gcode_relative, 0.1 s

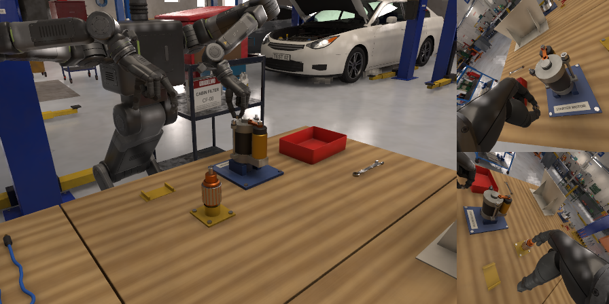R 403 -244 1081, 0 0 -100, 86 50 0, 93, tips 15 -7 124, 23 101 125, 6 101 126, -10 40 66, -21 39 60. L 374 114 971, 0 1 -100, -97 -23 0, 2, tips 15 -34 124, 16 -57 125, 7 -45 63, -10 -43 56, -22 -42 51. Base. Camera 1148 -737 1312, -64 66 -39, 72 69 -2

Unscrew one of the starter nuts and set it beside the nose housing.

T1 G91 G1 X0.0 Y0.0 Z0.0 A0.0 B0.0 C0.0 S93.2
T2 G91 G1 X-8.3 Y1.0 Z-13.2 A-0.2 B-0.1 C-11.4 S0.0
